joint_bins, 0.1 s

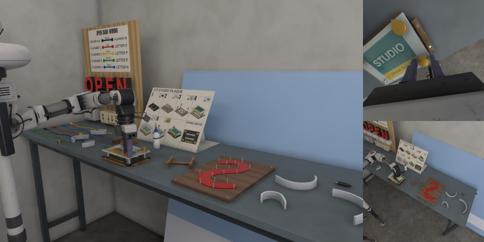R joints 8 96 80 109 -99 -97 98, 446 -416 53, 0 0 -100, -60 -80 0, 34. Torso joints 522. Base. Camera -463 -1050 406, 90 39 -21, 40 -92 -2

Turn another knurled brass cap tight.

128 130 129 128 127 130 83 78 128 128 128 128
